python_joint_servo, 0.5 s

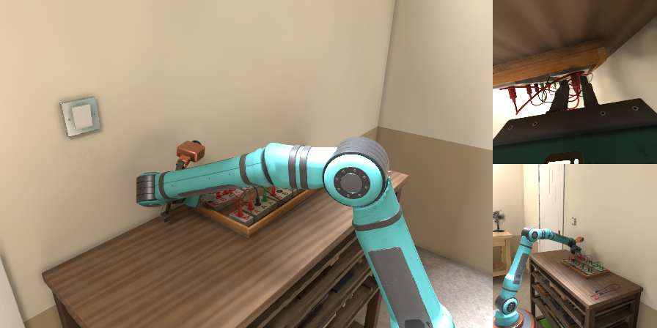R joints -34 20 90 -58 97 117, 757 249 57, 22 -86 -45, 97 25 -1, 23. Base. Camera -187 695 632, 77 -48 -41, -54 -84 -1
arm.servo_j([-0.599, 0.356, 1.570, -1.005, 1.696, 2.045])
arm.gripper.move(0.023)
base.move(0.000, 0.000, 0.000)

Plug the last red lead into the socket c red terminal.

arm.servo_j([-0.625, 0.337, 1.547, -1.008, 1.696, 2.044])
